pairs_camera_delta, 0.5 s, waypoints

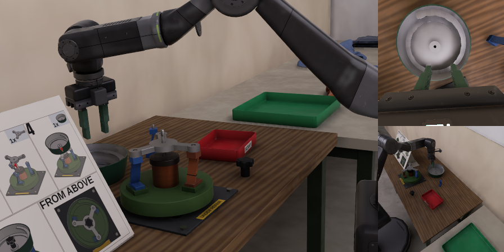R -224 11 1248, 4 92 39, 75 -28 59, 40. Base. Camera 465, -6 -96 -27

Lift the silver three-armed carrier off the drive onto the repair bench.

position x=+133 y=-51 z=-123 rotation rx=+21.3 ry=-13.3 rz=+13.8 | base forward=+0 left=+0 turn_left=+0.0
